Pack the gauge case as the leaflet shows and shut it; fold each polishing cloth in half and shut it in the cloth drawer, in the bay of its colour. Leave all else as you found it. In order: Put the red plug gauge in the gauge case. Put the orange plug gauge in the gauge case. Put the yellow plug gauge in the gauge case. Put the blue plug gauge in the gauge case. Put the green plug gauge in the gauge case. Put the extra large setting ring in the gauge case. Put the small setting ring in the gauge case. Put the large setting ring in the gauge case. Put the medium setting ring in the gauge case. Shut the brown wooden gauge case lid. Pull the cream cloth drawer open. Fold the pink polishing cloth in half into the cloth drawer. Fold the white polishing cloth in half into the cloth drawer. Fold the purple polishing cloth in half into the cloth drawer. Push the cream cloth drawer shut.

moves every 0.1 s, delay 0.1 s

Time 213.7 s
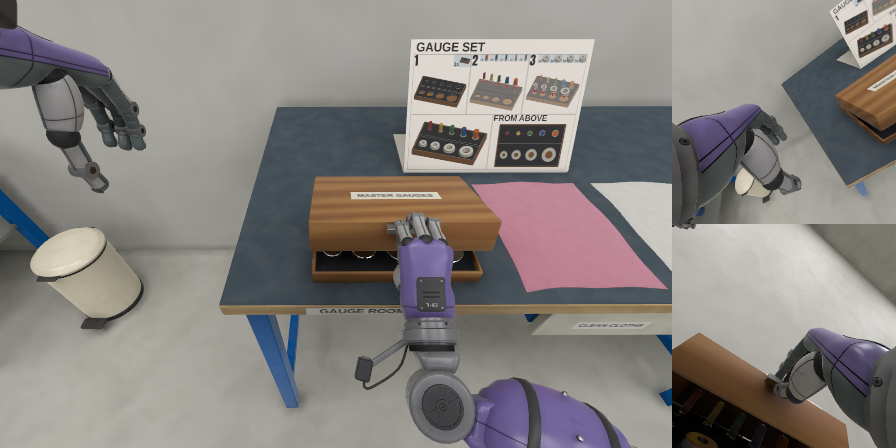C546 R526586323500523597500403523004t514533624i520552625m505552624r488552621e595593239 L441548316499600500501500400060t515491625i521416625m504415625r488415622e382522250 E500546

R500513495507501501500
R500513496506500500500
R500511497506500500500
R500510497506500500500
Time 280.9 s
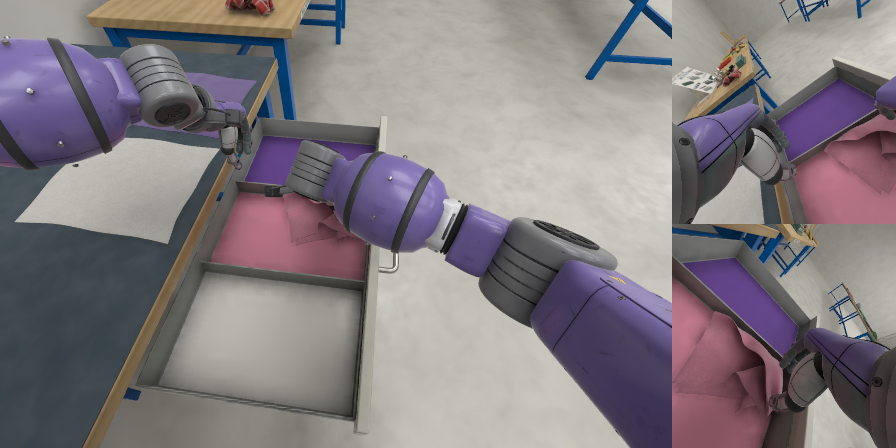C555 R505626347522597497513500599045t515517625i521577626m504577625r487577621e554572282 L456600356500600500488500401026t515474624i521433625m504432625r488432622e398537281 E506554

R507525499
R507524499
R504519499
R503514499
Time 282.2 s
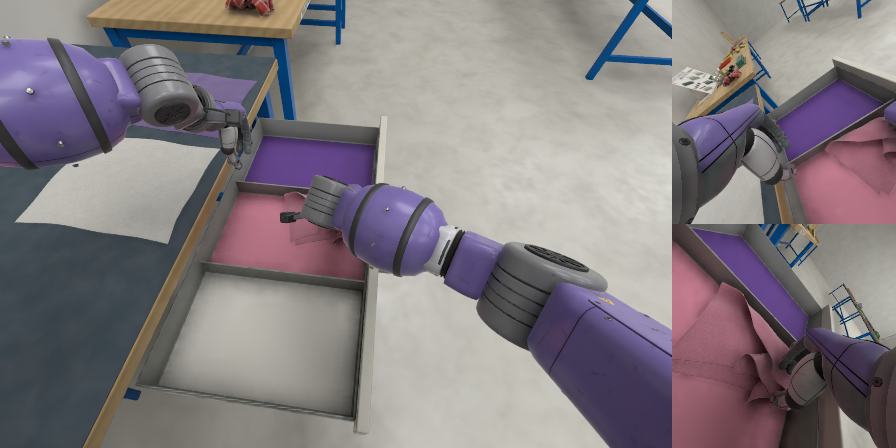C555 R508640346523597497512500599035t515522625i521572626m504572625r487573621e554577278 L455600356500600500488500401026t515474624i521433625m504432625r488432622e398537281 E506554

Rt500504500i500494500m500495500r500495500
Rt500505500i500494500m500495500r500495500
Rt500505500i500494500m500495500r500495500
Rt500505500i500494500m500495500r500495500
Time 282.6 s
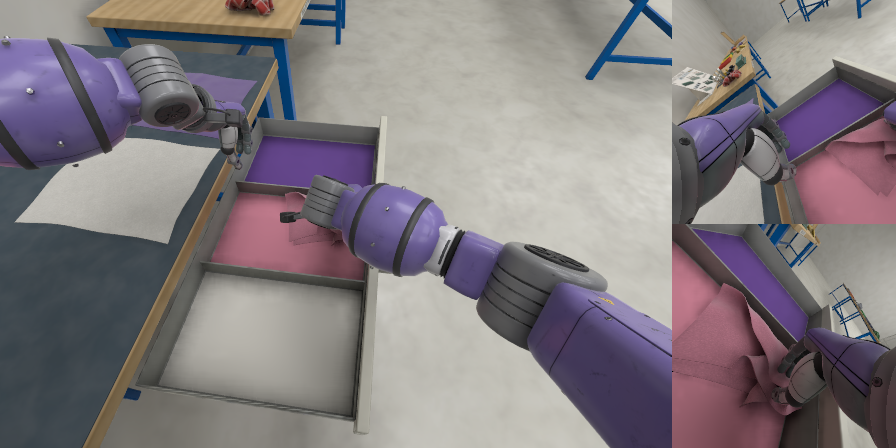C555 R508640346523597497512500599024t515527625i521565626m504566626r487567621e554577278 L455600356500600500488500401026t515474624i521433625m504432625r488432622e398537281 E506554

Rt500505500i500493500m500494500r500495500
Rt500505500i500493500m500494500r500495500
Rt500505500i500493500m500494500r500495500
Rt500505500i500492499m500494500r500495500
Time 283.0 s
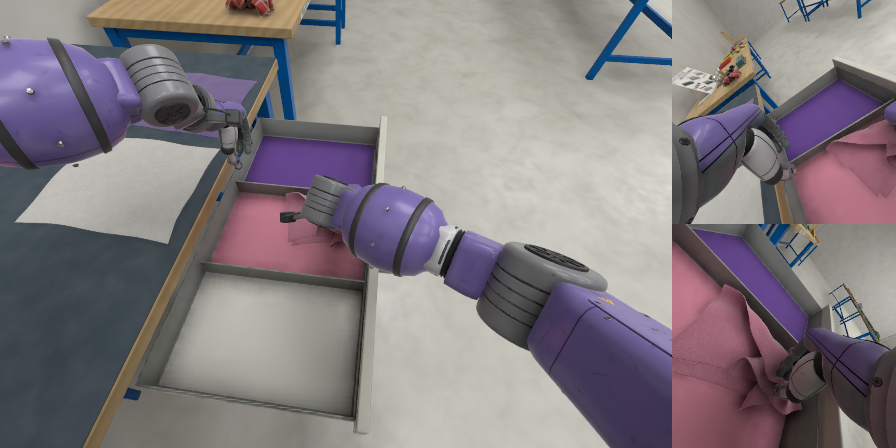C555 R508640346523597497512500599010t515533625i521557626m504559626r487561622e554577278 L455600356500600500488500401026t515474624i521433625m504432625r488432622e398537281 E506554

Rt500506500i500492499m500494500r500495500
Rt500506499i500493498m500494499r500495500
Rt500508499m500493499r500495500
Ri500498499m500493499r500495500
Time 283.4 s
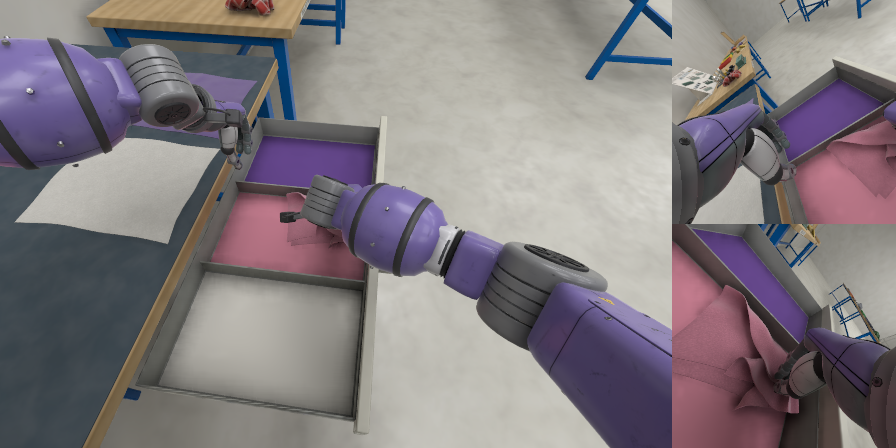C555 R508640346523597497512500599000t515537625i521550626m504553626r487554622e554577278 L455600356500600500488500401026t515474624i521433625m504432625r488432622e398537281 E506554

Rt501512497i499494498m500497498r500494500
Rt502519494i498490496m500495497
Rt502524491i498487495m501495497
hold
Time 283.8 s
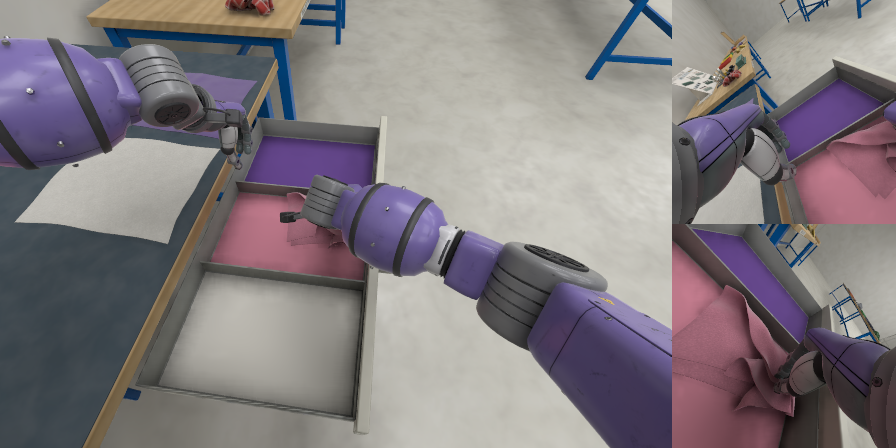C555 R508640346523597497512500599000t515537626i521550626m504550625r487548622e554577278 L455600356500600500488500401026t515474624i521433625m504432625r488432622e398537281 E506554

hold
hold
Rt503527490i499485494m500494497
Rt504533485i498482491m500492495
Rt504534485i499481491
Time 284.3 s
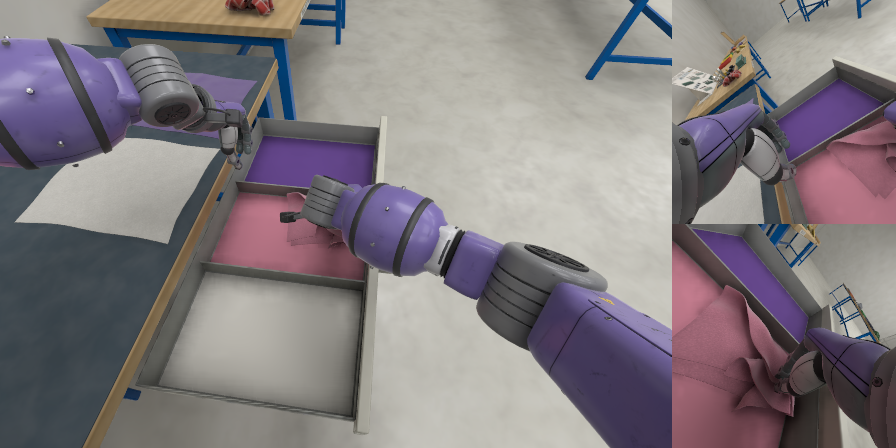C555 R508640346523597497512500599000t514537626i520549625m505550626r487547622e554577278 L455600356500600500488500401026t515474624i521433625m504432625r488432622e398537281 E506554

hold
Rt504533485
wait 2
R500499500
R500497500
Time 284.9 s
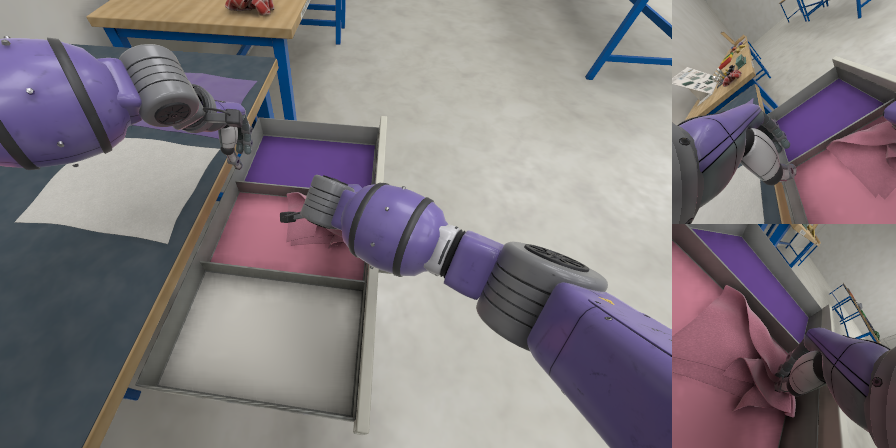C555 R508640346523597497512500599000t515539625i522550626m504550625r487547622e554577278 L455600356500600500488500401026t515474624i521433625m504432625r488432622e398537281 E506554

R499494499500501501500
R498491498
R498488497500501502500
R497486497501501502500
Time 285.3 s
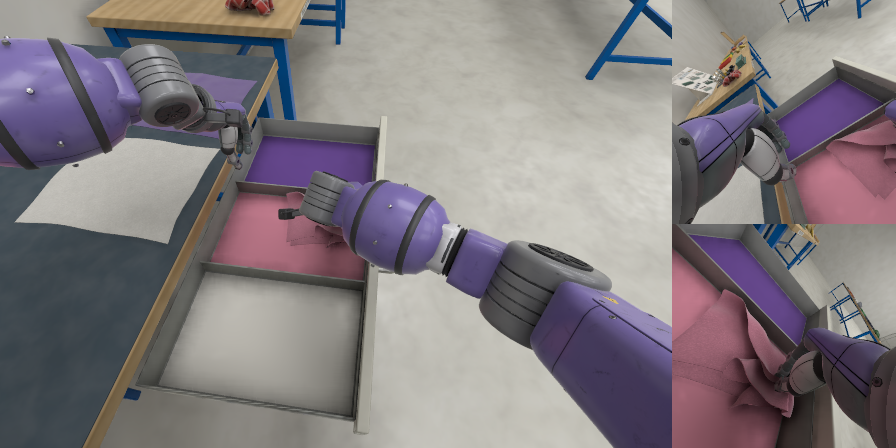C555 R508637345522598497513500599000t515539625i522550626m504550625r487547622e555577278 L455600356500600500488500401026t515474624i521433625m504432625r488432622e398537281 E506554

R497487497501501502500e505495503
R498488498500501502500
R499488498500501502500
R499490498500501501500
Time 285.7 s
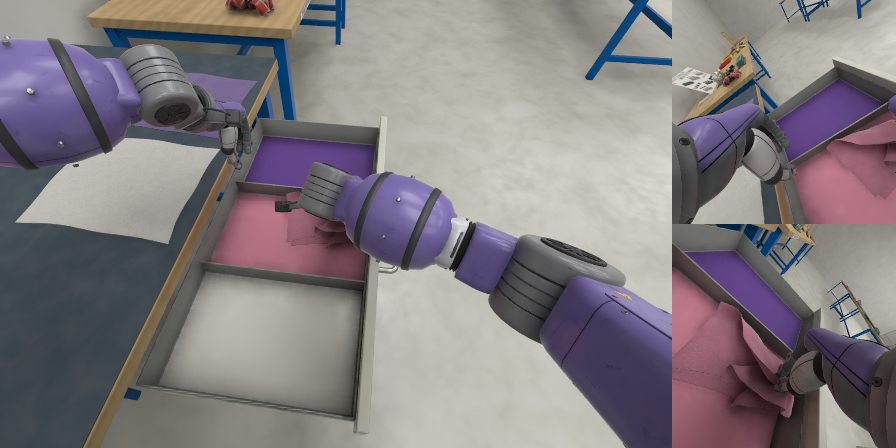C555 R507631344518598498515500599000t515539625i522550626m504550625r487547622e557576279 L455600357500600500488500401026t515474624i521433625m504432625r488432622e398537281 E506554

R499493498500501501500
R499496499
hold
hold
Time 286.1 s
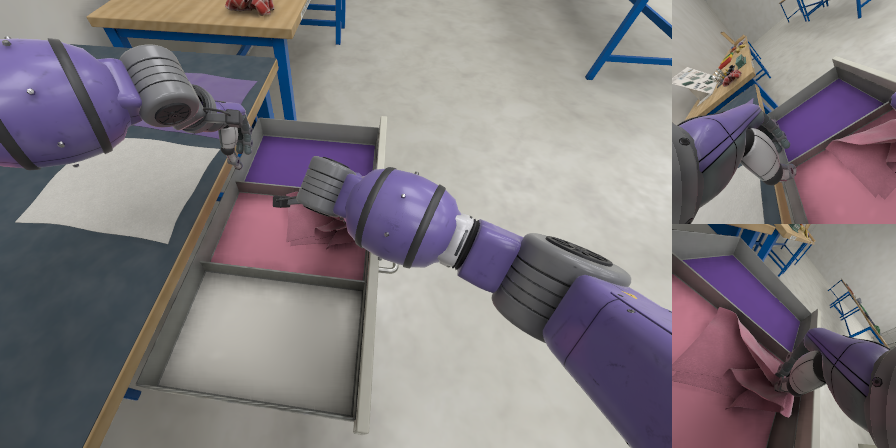C555 R506628343517599498516500599000t515539625i522550626m504550625r487547622e558575279 L455600356500600500488500401026t515474624i521433625m504432625r488432622e398537281 E506554

hold
R499499499500501500500
R500497498500502501500
R500493496500502502500
R501490495500503502500
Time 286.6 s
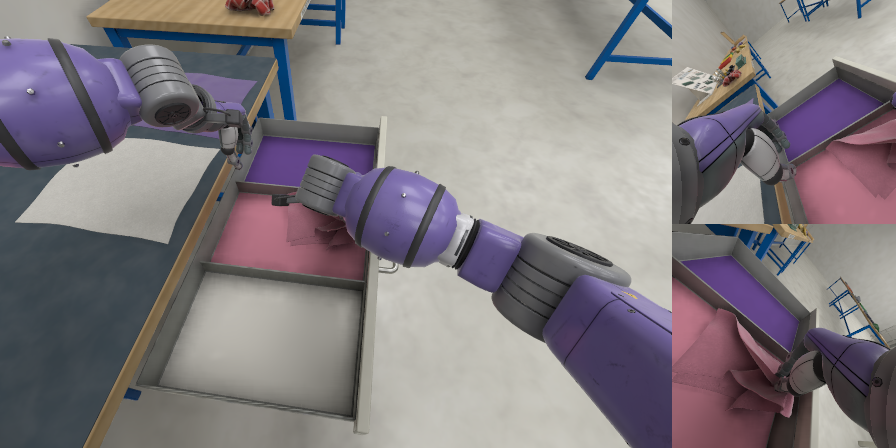C555 R506627343516599497517500598000t515539625i522550626m504550625r487547622e558575279 L456600356500600500488500401026t515474624i521433625m504432625r488432622e398537281 E506554

R501488494501505503500
R501488493501505503500
R501487492501505503500
R501487491500505504500
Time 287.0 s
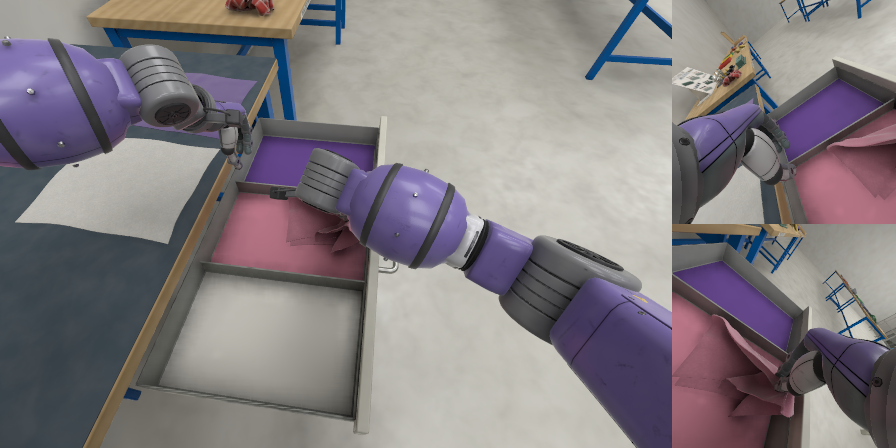C555 R507622340512599498524500597000t515539625i522550626m504550625r487547622e560576278 L456600356500600500488500401026t515474624i521433625m504432625r488432622e398537281 E506554

R501487490500505504500
R501489490501505503500
R500490489501506503500
R500490488501506502500
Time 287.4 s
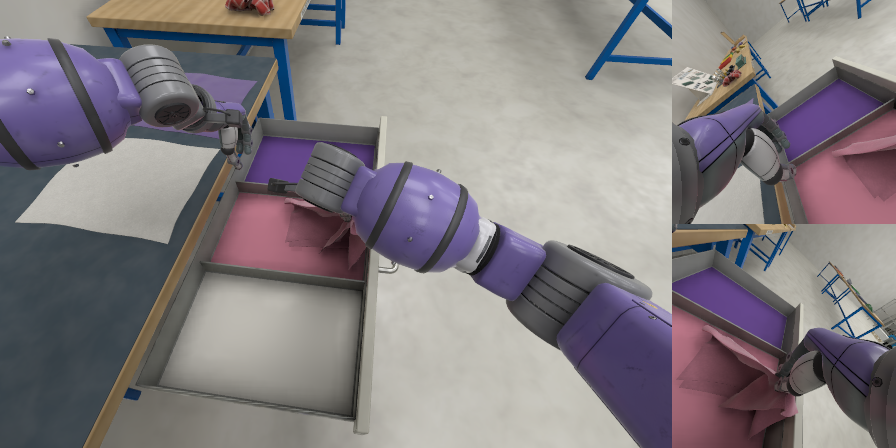C555 R507617336506600498531500595000t515539625i522550626m504550625r487547622e563577277 L455600356500600500488500401026t515474624i521433625m504432625r488432622e398537281 E506554

R501490488501505502500
R501491488501505502500e504501499
R501492488500505502500e503500499
R501493490500505502500
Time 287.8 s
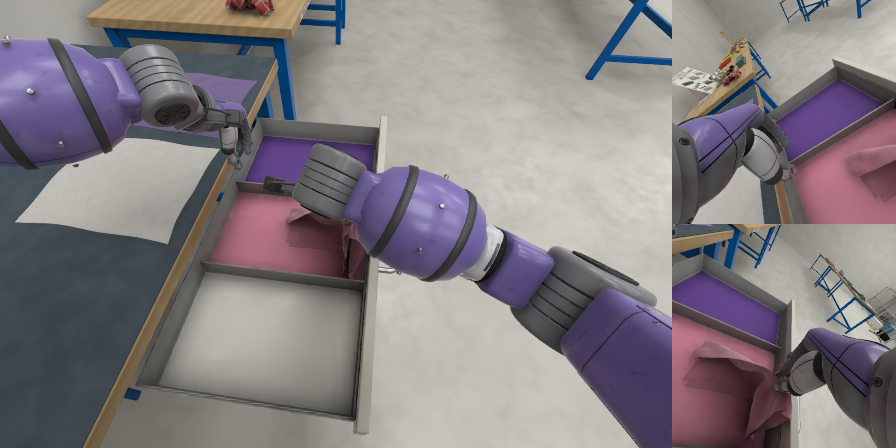C555 R507613330502600500539500592000t515539625i522550626m504550625r487547622e564578276 L455600356500600500488500401026t515474624i521433625m504432625r488432622e398537281 E506554

R500496493
R500499495500502501500
R500499498
hold
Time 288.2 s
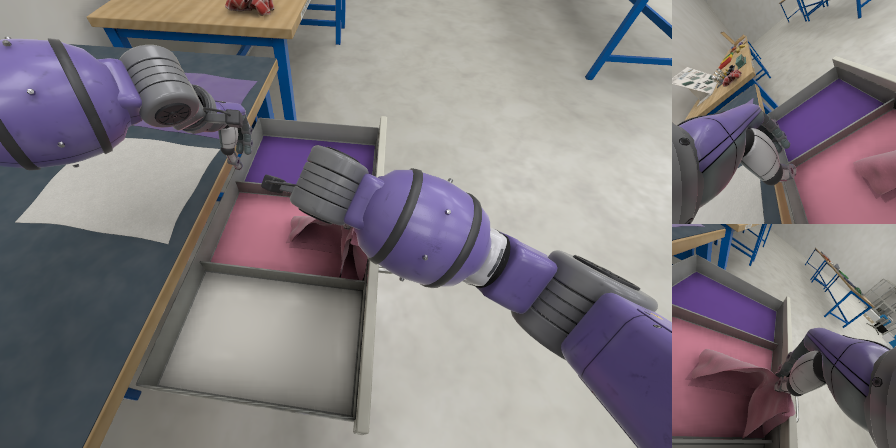C555 R507611328500600500543500590000t515539625i522550626m504550625r487547622e564579275 L455600357500600500488500401026t515474624i521433625m504432625r488432622e398537281 E506554

hold
R500500500
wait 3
L501501498501500499500t500506500i500493500m500494500r500493500
L502503496501499498500t500507500m500493500
L503506492502499497500
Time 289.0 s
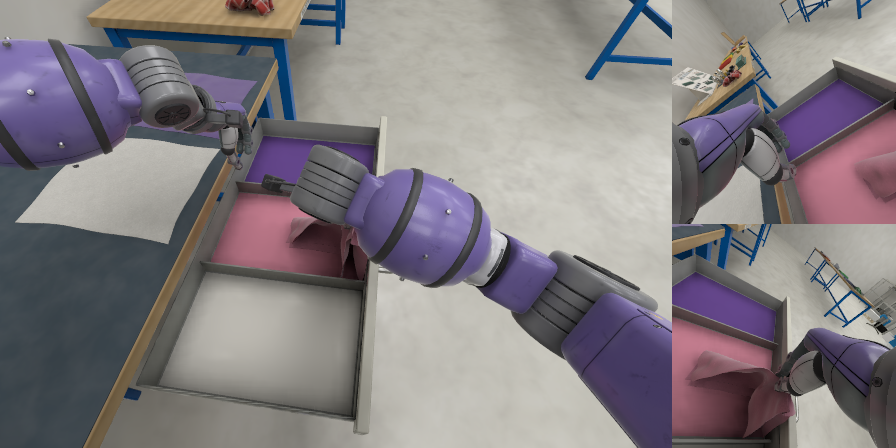C555 R507611328500600500543501590000t515539625i522550626m504550625r487547622e564579275 L456600356501600501488501401029t515475624i521431625m504431625r488431622e398537281 E506554

L506508489504499495500
L508510485505498494500
L508512483505498493500
L509512483505498492500
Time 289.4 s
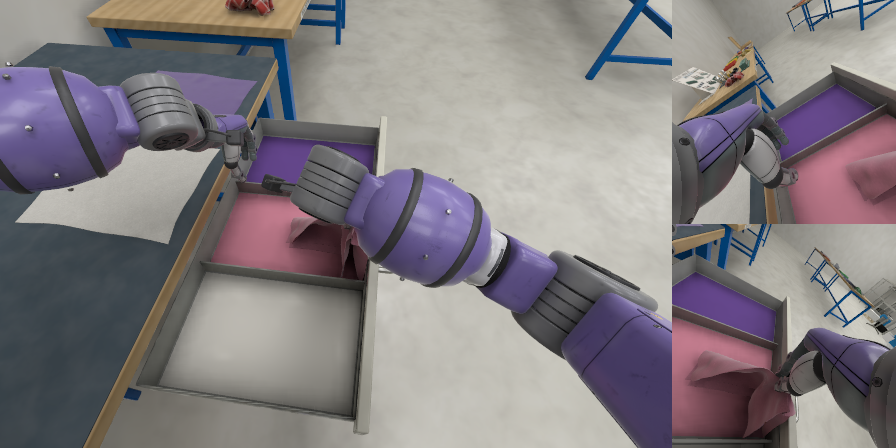C555 R507611328500600500543501590000t515539625i522550626m504550625r487547622e564579275 L458603352507600506490506401040t515481624i521426625m504425625r488425622e395540278 E506554

L509511484505497493500
L510512483505498493500
L510513483505498493500
L509512483505498492500
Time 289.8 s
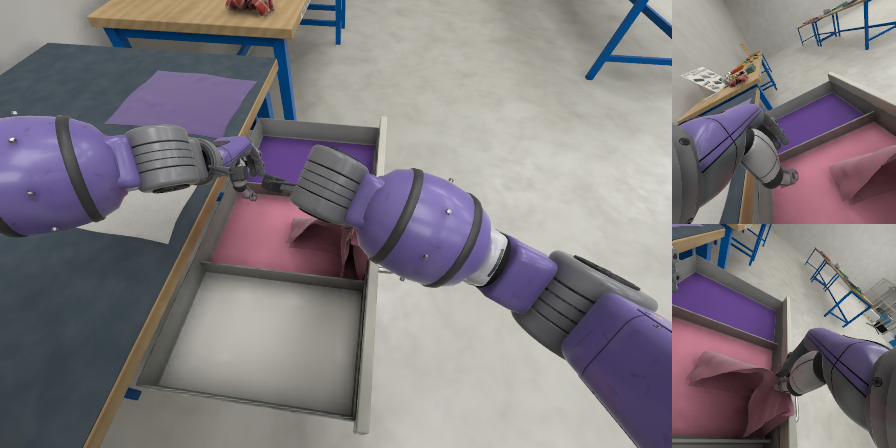C555 R507611328500600500543501590000t515539625i522550626m504550625r487547622e564579275 L463608345517598514495515401040t515481624i521426625m504425625r488425622e393545273 E506554

L510512483505498492500
L510512483505498493500
L509512484505497493500
L509512484505497493500e499512492
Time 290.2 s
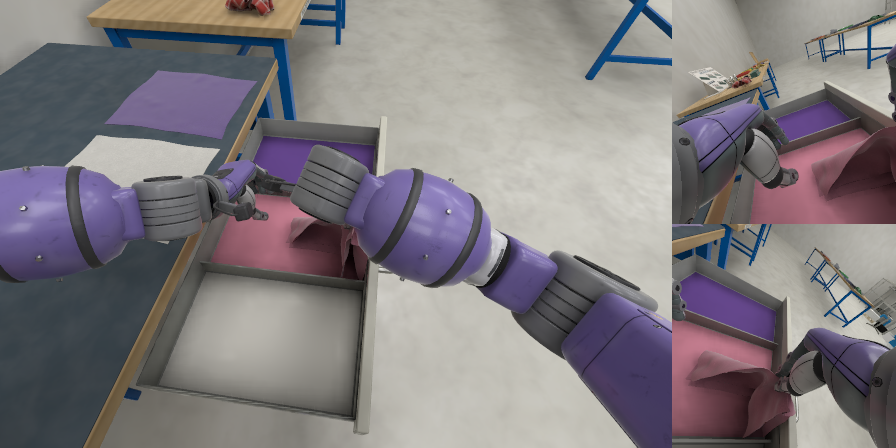C555 R507611328500600500543501590000t515539625i522550626m504550625r487547622e564579275 L468613338527594522500523403040t515481624i521426625m504425625r488425622e391551268 E506554

L509513484505498493500
L509515487505499493500
L510517492504499494500
L511520497
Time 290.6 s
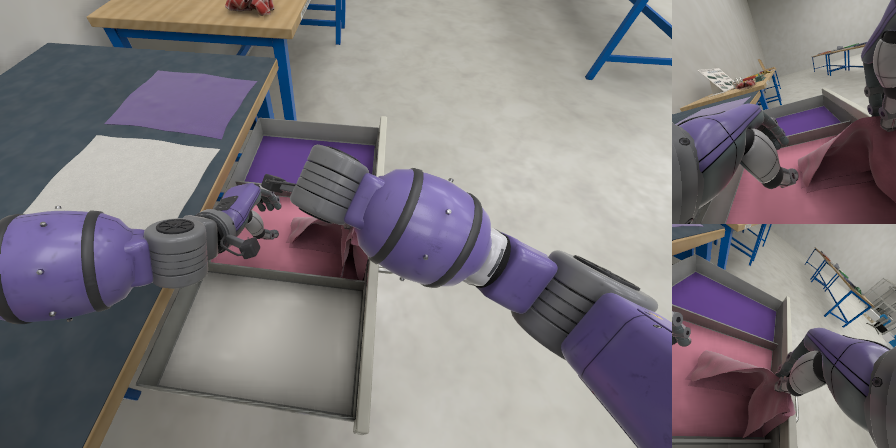C555 R507611328500600500543501590000t515539625i522550626m504550625r487547622e564579275 L472619332536589530506530405040t515481624i521426625m504425625r488425622e391557264 E506554

L511521502
L510522506
L510521507
L508520506e513512507
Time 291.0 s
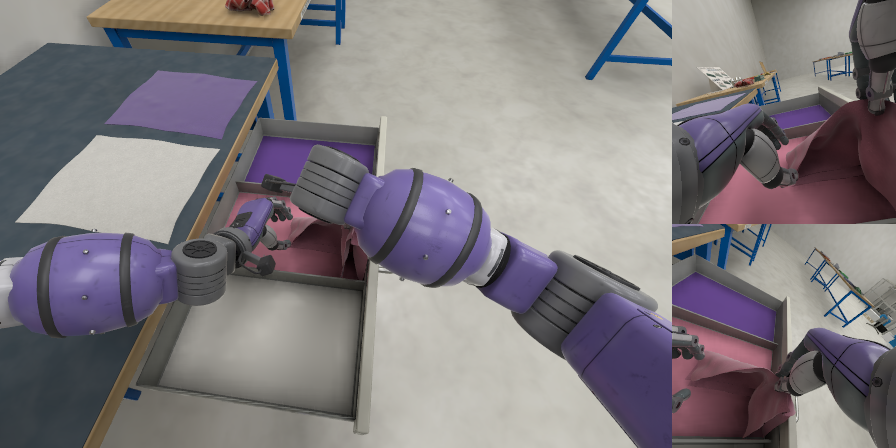C555 R507611328500600500543501590000t515539625i522550626m504550625r487547622e564579275 L476628332538587531507531405040t515481624i521426625m504425625r488425622e396565265 E506554

L507518505e511510506
L505512504e508508503
L503507503e505505502
Le503502501
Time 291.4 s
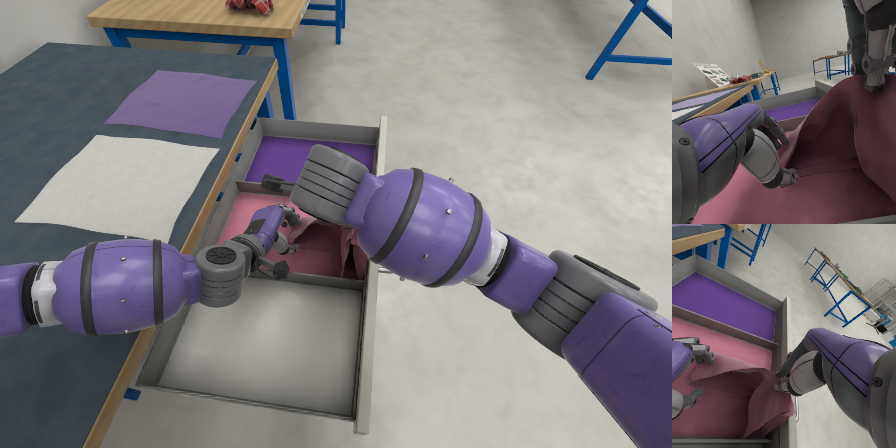C555 R507611327500600500543501590000t515539625i522550626m504550625r487547622e564578275 L479635335538587531507531405040t515481624i521426625m504425625r488425622e401569267 E506554

hold
hold
hold
hold
L503502502500499499500t500495500i500505500m500504500r500505500
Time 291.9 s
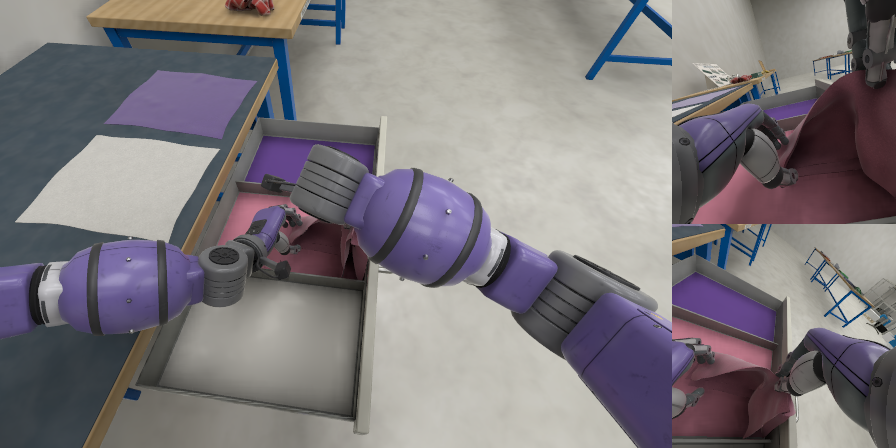C555 R507611328500600500543501590000t515539625i522550626m504550625r487547622e564579275 L480636335538587531507531405040t515481624i521426625m504425625r488425622e402570268 E506554

L506504503
L507504503i500505500m500504500r500505500
L505502502t500497500i500505500m500504500r500505500
Lt500497500i500505500m500504500r500505500
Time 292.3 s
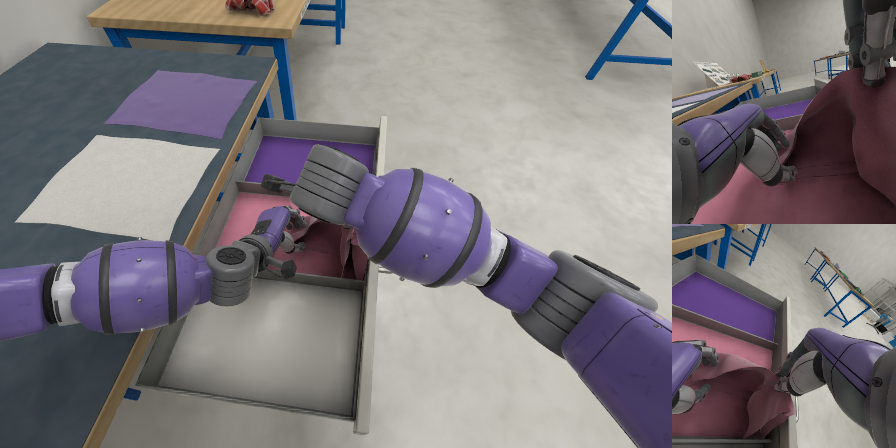C555 R507611327500600500543501590000t515539625i522550626m504550625r487547622e564579275 L482637336539587532508531405031t515476624i521431625m504430625r488431622e403571268 E506554

Li500505500m500504500r500505500
Lt500497500i500505500m500504500r500505500
Lt500497500i500505500m500504500r500505500
Lt500497500i500505500m500504500r500505500
